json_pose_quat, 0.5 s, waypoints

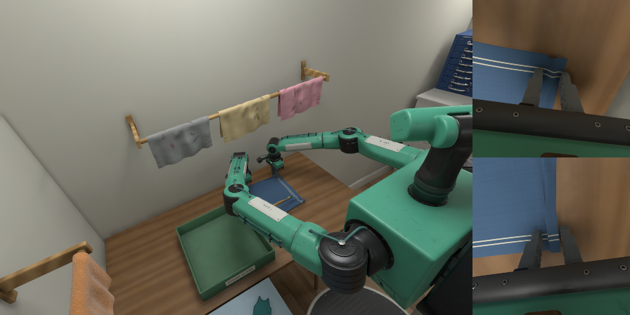R 758 -39 796, 0 0 -100, 100 -2 0, 26. L 774 160 793, 0 0 -100, 100 -3 0, 24. Base. Camera -103 559 1730, 74 -32 -60, -48 -87 -13
{"right": {"position": [0.758, -0.039, 0.796], "rotation": [0.000, -0.713, -0.702, -0.003], "gripper": 0.026}, "left": {"position": [0.774, 0.160, 0.793], "rotation": [0.002, 0.717, 0.697, -0.002], "gripper": 0.024}, "base": [0.000, 0.000, 0.000]}

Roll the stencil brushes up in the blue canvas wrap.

{"right": {"position": [0.758, -0.039, 0.791], "gripper": 0.019}, "left": {"position": [0.773, 0.160, 0.790], "gripper": 0.019}}
